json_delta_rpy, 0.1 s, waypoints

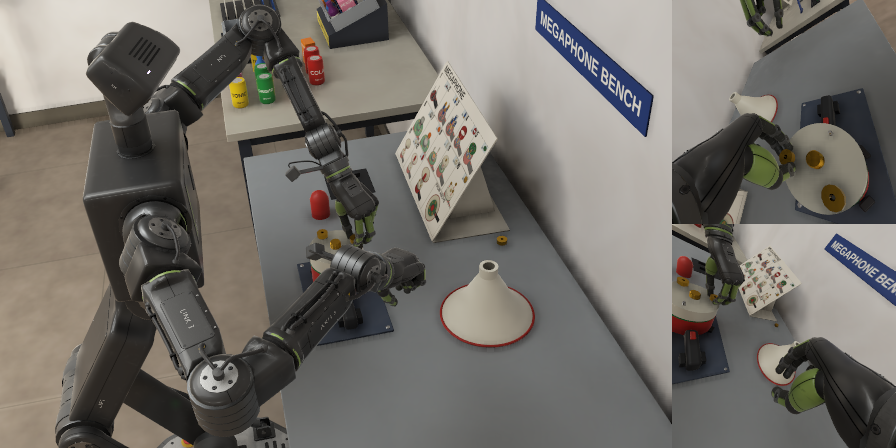R 448 -223 203, 15 15 -98, 70 68 21, 19, tips 15 30 124, 24 64 125, 6 64 125, -10 40 66, -21 39 59. L 420 72 119, -1 0 -100, -50 87 0, 15, tips 15 -31 124, 23 -60 125, 5 -61 125, -10 -41 57, -22 -41 51. Base. Camera 225 -1281 1163, 9 80 -59, 98 -17 -8

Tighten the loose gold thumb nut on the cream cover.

{"right": {"position": {"x": -0.2, "y": -0.1, "z": -0.7}, "rotation": {"roll": -0.2, "pitch": 0.1, "yaw": 0.5}, "thumb": {"thumb_x": 0.3, "thumb_y": -0.3, "thumb_z": -0.1}, "middle": {"middle_x": 0.0, "middle_y": -0.1, "middle_z": 0.0}, "ring": {"ring_x": 0.0, "ring_y": 0.1, "ring_z": 0.0}, "little": {"little_x": 0.7, "little_y": -0.3, "little_z": -0.6}}, "left": {"position": {"x": 2.0, "y": -0.4, "z": 0.0}, "rotation": {"roll": 0.1, "pitch": -0.4, "yaw": -7.0}, "grip": 0.01, "thumb": {"thumb_x": 1.0, "thumb_y": -22.0, "thumb_z": -8.0}, "index": {"index_x": -2.0, "index_y": 10.0, "index_z": -4.0}, "middle": {"middle_x": 1.0, "middle_y": 10.1, "middle_z": -4.0}, "ring": {"ring_x": 0.6, "ring_y": 0.4, "ring_z": 0.2}, "little": {"little_x": 0.4, "little_y": 0.0, "little_z": -0.2}}}
